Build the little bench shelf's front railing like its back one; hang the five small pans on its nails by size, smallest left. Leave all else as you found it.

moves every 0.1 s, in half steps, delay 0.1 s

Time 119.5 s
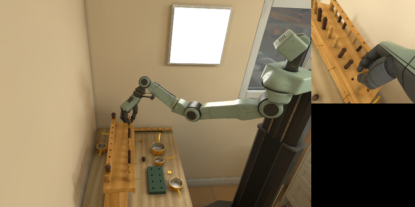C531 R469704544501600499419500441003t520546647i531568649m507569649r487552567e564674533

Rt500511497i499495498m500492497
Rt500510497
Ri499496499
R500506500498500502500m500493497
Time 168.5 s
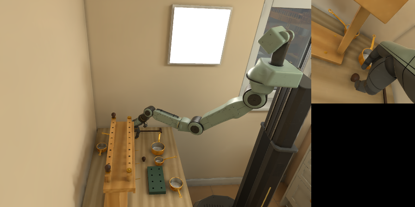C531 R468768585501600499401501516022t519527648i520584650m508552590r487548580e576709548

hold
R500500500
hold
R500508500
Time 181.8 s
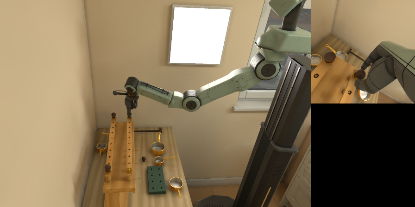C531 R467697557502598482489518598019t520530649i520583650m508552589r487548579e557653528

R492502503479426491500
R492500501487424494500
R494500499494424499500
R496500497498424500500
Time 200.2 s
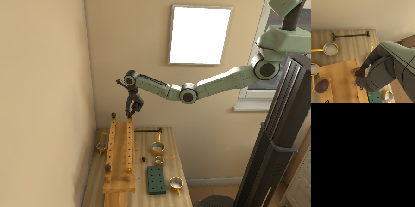C531 R467698557468589469562545564010t520536648i522576650m508554576r487552567e553645535

R501500494500568498500
R501500494500568498500
R501500494500564500500t504523492i503475491
R499500496500552500500t501507498i501493498
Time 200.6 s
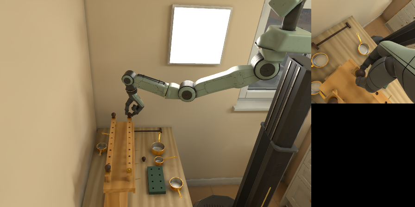C531 R467698556457590489586544524010t520536648i522576650m508554576r487552567e550641535

R499500496500538498500t500499500i501500500
Ri501500500
R500500500498504500500t501500500i500500499
Rt501500500i500501500
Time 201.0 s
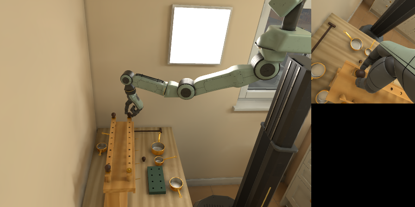C531 R467698556456590502590544498013t520534648i522578650m508554576r487552567e549638535

R500500500500500500500t501497500i500503500
Rt500495500i499505500m500499504r500498504
Rm500498508r500499506
R500500502500486500500t499498501i498502500m500498509r500499506
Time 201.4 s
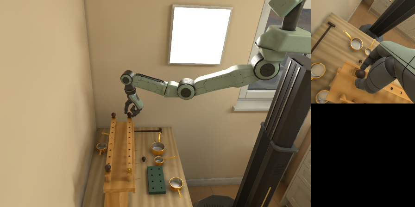C531 R467698556455590501590545497016t520532648i522580650m508554576r487552567e549638535

R501498504500470500500i499500500m499500507r500499506
R501498506500452500500m500500503r500498505
R501498506500438500500t500501500m500500503r500498505
R499500506500432500500m500500503
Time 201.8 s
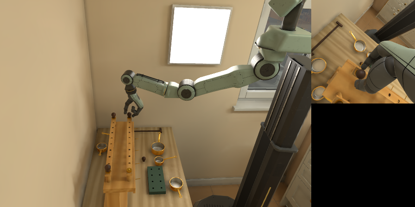C531 R467697556456590494589545512020t520529649i520584650m508552586r487550576e550640535

R497500506502430500500
R497500506502430500500
R497500504500430500500
R495500505500428500500
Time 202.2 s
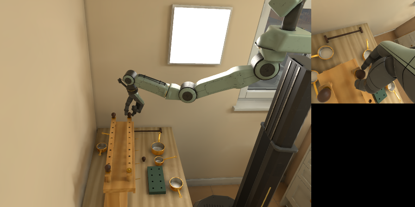C531 R467697557467590471567544560019t520529649i520583650m508552589r487548579e552644535

R495500505502428502500
R494500503500428502500
R494500503500428500500
R492500503500426500500
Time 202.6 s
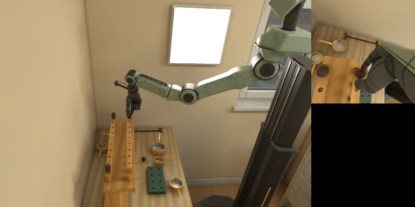C531 R467698557487590458525544586019t520529649i520583650m508552589r487548579e554646536

R492500501500426500500
R492500499500426502500
R494498497500426502500
R494500497500426502500
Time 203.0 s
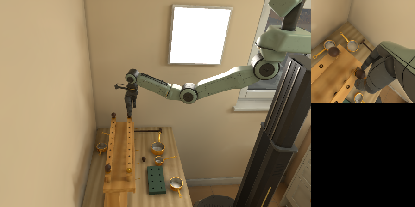C531 R466698558512590458475544586019t520529649i520583650m508552589r487548579e554646538

R494500497500424502500
R494500497500424500500
R495500495500426500500
R497500494500426502500
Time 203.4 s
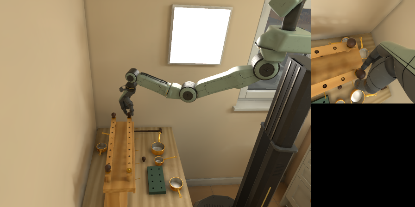C531 R466698557533590471431544558019t520529649i520583650m508552589r487548579e553644539

R497498492500426502500
R497498492500424500500
R499500492500424500500
R499500494500426500500
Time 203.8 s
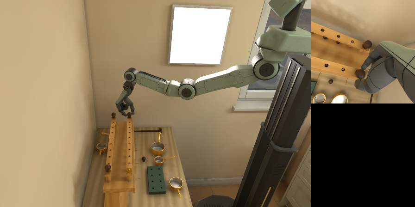C531 R465697557543590495411544511019t520529649i520583650m508552589r487548579e551640540

R501500494500426500500
R503498492500424500500
R503500492500424500500
R503500494500424500500
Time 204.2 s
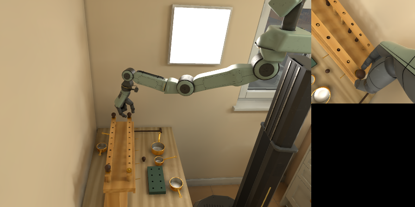C531 R465697556539590520420544460019t520529649i520583650m508552589r487548579e548635541

R505500495500426500500
R505500495498426500500
R506498497498424500500
R508498497500424500500
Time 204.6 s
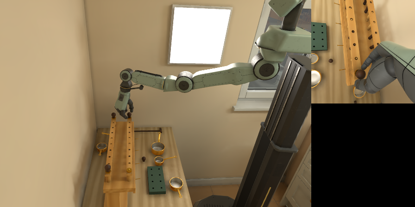C531 R465698556522590538454544422019t520529649i520583650m508552589r487548579e546629540

R510500497500424500500
R510500497500422500500
R508500499502422500500
R508500501502422500500
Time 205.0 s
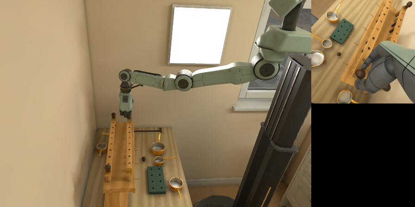C531 R466697555496590543506544410019t520529649i520583650m508552589r487548579e545627539

R508500503500422498500
R508500503500424498500
R506498503502426500500t500502500i500498500
R504500503502440500500t500506500i501494500
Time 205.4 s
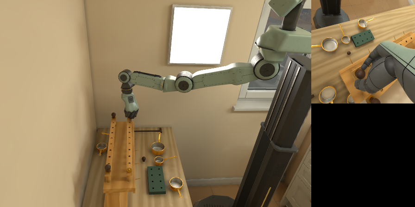C531 R467697555472590534555544429019t520529649i520583650m508552589r487548579e545629537

R504500503500458500500
R502500502500476500500t500505500i501494500
Rt500500499i500499500
Rt500512497i501488497m500500499r500500499
